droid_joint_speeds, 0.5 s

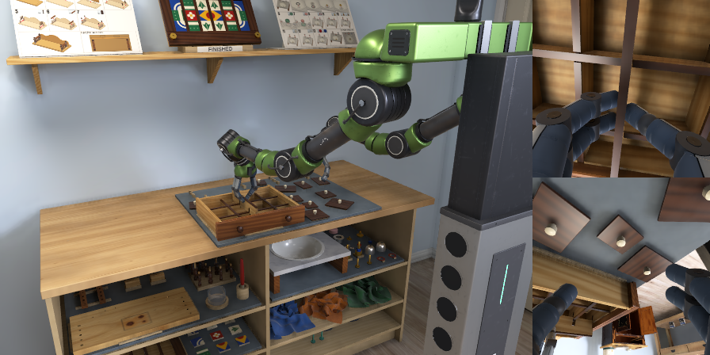R joints -8 47 50 43 -75 156, 706 -1 138, -32 38 -87, -77 -64 1, 83, tips 0 -51 146, 12 49 147, -12 50 146. L joints 13 46 51 34 -105 83, 704 319 101, -2 10 -100, -1 -100 -10, 1, tips 0 10 144, 12 -9 147, -12 -9 147. Torso joints 676. Base. Camera -739 961 723, 84 -43 -32, -46 -89 -1

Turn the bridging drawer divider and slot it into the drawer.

[0.00, 0.00, 0.00, 0.00, 0.00, 0.00, 0.33, 0.000, 0.000, 0.000, 0.000, 0.000, 0.000, 0.000, 0.000, 0.000, 0.01, -0.06, 0.04, 0.00, 0.06, -0.04, 1.00, 0.000, 0.000, 0.000, 0.000, 0.000, 0.000, 0.000, 0.000, 0.000, 0.000, 0.000, 0.000, 0.000]
